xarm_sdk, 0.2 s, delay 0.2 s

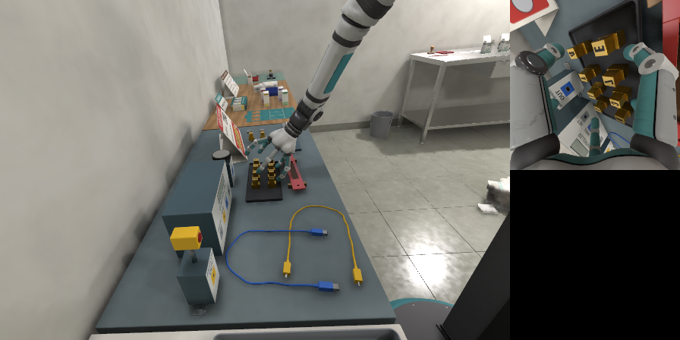R 523 -529 60, 64 -10 -76, -8 98 -19, 139, tips 0 -79 146, 72 -24 147, 45 63 147, -45 63 146, -74 -24 146. Camera 612 240 503, -5 -85 -52, -99 12 -10
arm.set_servo_cartesian([522.7, -528.7, 59.6, -165.8, 38.0, -166.5])
arm.set_gripper_position(749)
arm.move_thumb(0.0, -78.5, 146.1)
arm.move_index(72.0, -23.9, 147.1)
arm.move_middle(44.7, 62.9, 147.0)
arm.move_ring(-45.4, 62.6, 146.4)
arm.move_little(-74.0, -23.9, 146.5)

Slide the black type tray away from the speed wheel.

arm.set_servo_cartesian([520.8, -526.3, 80.0, -165.7, 38.0, -166.3])
arm.set_gripper_position(646)
arm.move_thumb(0.0, -66.1, 146.6)
arm.move_index(64.3, -20.4, 146.6)
arm.move_middle(40.1, 54.9, 146.5)
arm.move_ring(-39.3, 54.0, 146.4)
arm.move_little(-63.9, -20.6, 146.5)
